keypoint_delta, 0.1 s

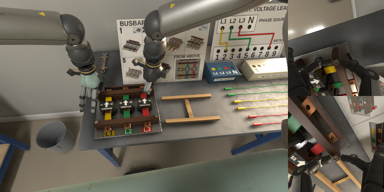R 35 524 397, 0 100 -1, 46 1 89, 21, tips 0 -20 129, 23 101 130, 0 18 131, -23 102 129. L -204 526 369, 0 100 -1, 27 1 96, 20, tips 0 20 129, 23 -102 129, 0 -18 131, -23 -100 132. Base. Head -9 56. Camera 592, 0 83 56, 100 0 0

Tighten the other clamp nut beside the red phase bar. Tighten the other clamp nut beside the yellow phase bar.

R500500500t500500500i500501499m500500500r500499501 L500500500501499504499499496t500500500i500500500m500500500r500496496 B500500500 E501500
